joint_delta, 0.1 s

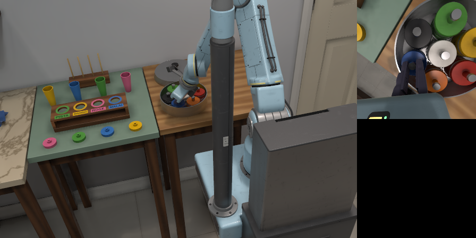R joints 7 32 36 135 41 -10 116, 448 205 924, 31 35 -88, 75 -66 0, 15. Torso joints 535. Base. Camera -740 396 1798, 77 -12 -63, -21 -97 -8

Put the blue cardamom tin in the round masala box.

R502504502501499495501485 B500500500
